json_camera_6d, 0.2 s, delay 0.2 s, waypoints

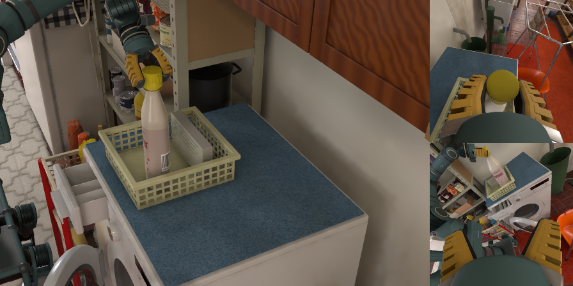R -654 -21 1073, 73 14 67, 31 81 -50, 87. L -145 -151 1306, 39 89 -24, -87 27 -40, 43. Camera 941, 0 -82 -57
{"right": {"position": [-0.654, -0.021, 1.073], "rotation": [0.615, -0.569, -0.546, 0.309, 0.810, -0.498], "gripper": 0.087}, "left": {"position": [-0.145, -0.151, 1.306], "rotation": [0.291, -0.366, -0.884, -0.874, 0.274, -0.402], "gripper": 0.043}}

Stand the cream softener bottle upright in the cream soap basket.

{"right": {"position": [-0.654, -0.021, 1.073], "rotation": [0.615, -0.570, -0.546, 0.309, 0.810, -0.498], "gripper": 0.087}, "left": {"position": [-0.145, -0.145, 1.311], "rotation": [0.293, -0.369, -0.882, -0.868, 0.283, -0.407], "gripper": 0.033}}
